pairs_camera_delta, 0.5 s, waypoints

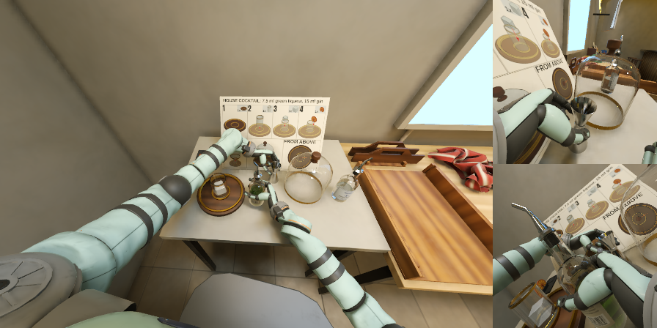R 11 84 584, -93 -15 34, 34 -70 62, 35, tips 13 14 106, 18 71 108, 5 51 104. L 111 26 655, 44 90 5, -83 42 -36, 15, tips 13 -20 104, 13 -59 105, 5 -36 62. Base. Head 13 43. Camera 564, -2 -67 -74

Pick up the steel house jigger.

R: position x=+0 y=+0 z=+0 rotation rx=+0.1 ry=+0.0 rz=+0.0 grip=-15 thumb thumb_x=+1 thumb_y=+29 thumb_z=-5 index index_x=-1 index_y=-17 index_z=+0 middle middle_x=-1 middle_y=-14 middle_z=-6 | L: position x=+0 y=+0 z=+0 grip=-11 thumb thumb_x=+0 thumb_y=-7 thumb_z=+0 index index_x=+1 index_y=+9 index_z=+0 middle middle_x=+0 middle_y=+0 middle_z=+1 | base forward=+0 left=+0 turn_left=+0.0 | head pan=-0.1 tilt=+0.0
